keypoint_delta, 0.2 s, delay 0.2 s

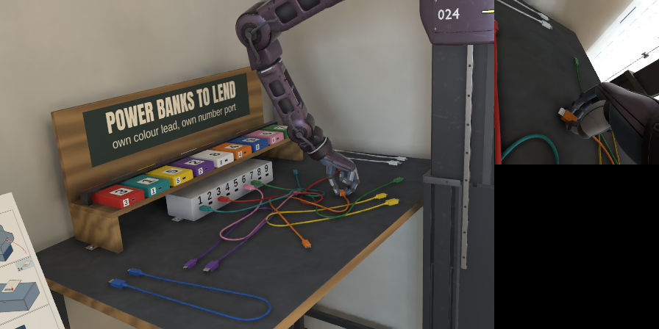R 201 468 1273, 0 100 0, 100 0 5, 11, tips 12 28 105, 21 50 106, 5 51 105, -9 36 47, -19 35 43. Base. Camera 1322, -2 29 96, 100 9 0

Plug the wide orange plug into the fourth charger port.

R493454498511499499490499499t503522491i498488496m500491496r500500500l500500500
